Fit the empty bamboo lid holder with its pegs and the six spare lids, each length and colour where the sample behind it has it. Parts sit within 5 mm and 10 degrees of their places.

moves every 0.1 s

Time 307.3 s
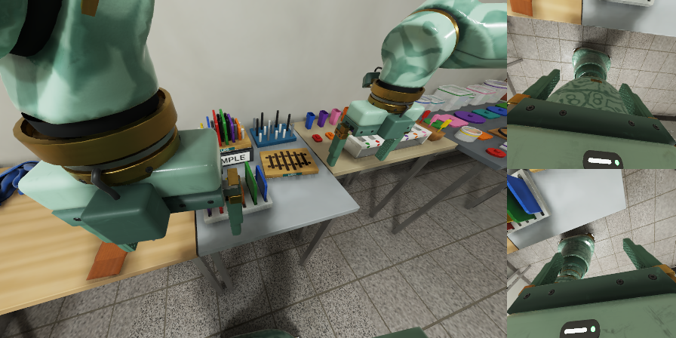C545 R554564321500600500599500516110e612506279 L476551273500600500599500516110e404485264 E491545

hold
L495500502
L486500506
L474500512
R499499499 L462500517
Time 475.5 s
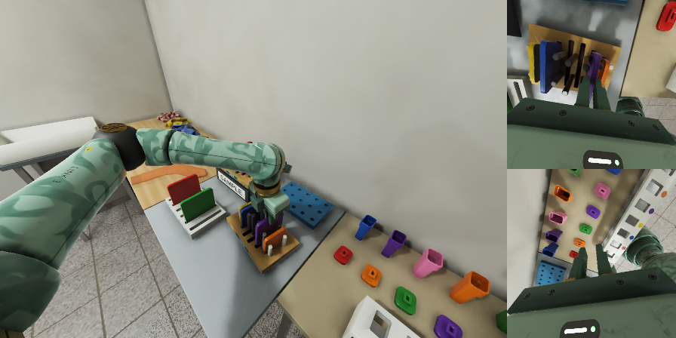C535 R598564281501600500484500401018e624519215 L510603331513599506556497417008e430539326 E521535

L500503500
L499507499
L499510499
L499510499
L500509500
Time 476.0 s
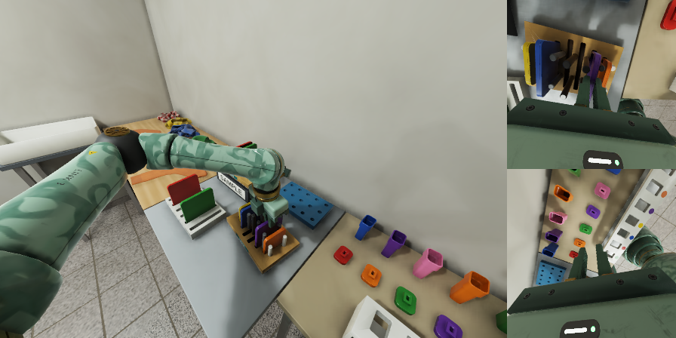C535 R598564281501600500484500401018e624519215 L510607331513599506556497417008e430541326 E521535

L500508500
hold
L500502499
hold
hold
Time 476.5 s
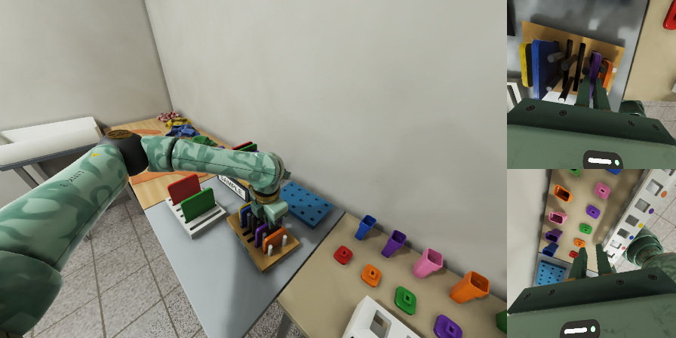C535 R598564281501600500484500401018e624519215 L510608331513599506556498417008e431543326 E521535

L499501500
L499499500499500500510
L499499500500500500508
hold
L500499499
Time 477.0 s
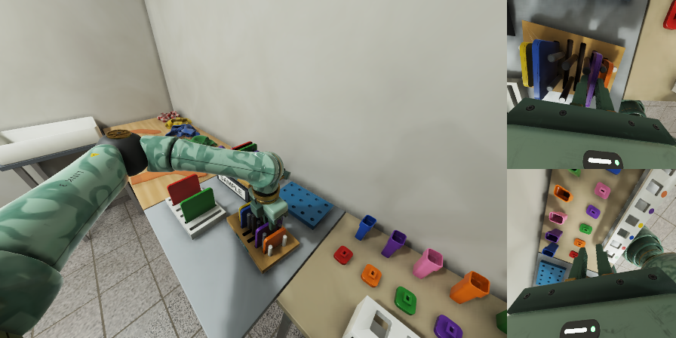C535 R598564281501600500484500401018e624519215 L510608331514599506556497417016e430543326 E521535

hold
hold
hold
hold
hold
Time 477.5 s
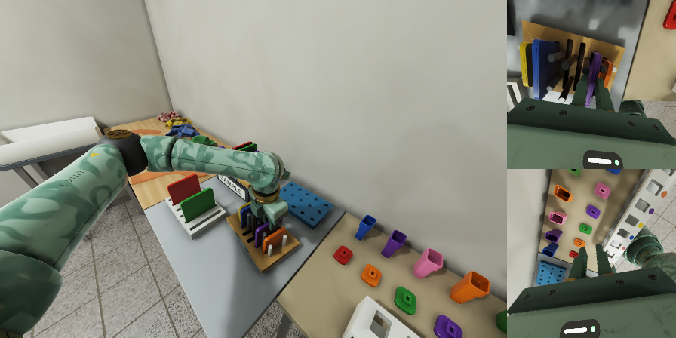C535 R598564281501600500484500401018e624519215 L510608331513599506556497417016e430542326 E521535

L500492500
L500483500
L497476501500499500500
L492473504500498500500
L479474511500498500500
